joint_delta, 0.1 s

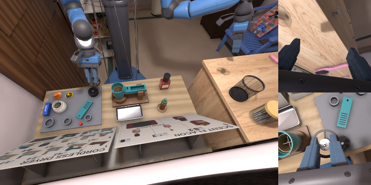R joints -20 -9 117 -12 -85 -154, 450 -132 962, 42 -6 -90, -13 -99 1, 23. L joints 55 11 110 0 -95 -4, 360 619 1045, 24 35 -90, -79 62 3, 94. Torso joints 805. Base. Camera 843 52 1461, -51 6 -86, 11 99 1

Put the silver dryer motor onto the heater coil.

R440548482495464519478 L500500499500500500500 B500500500
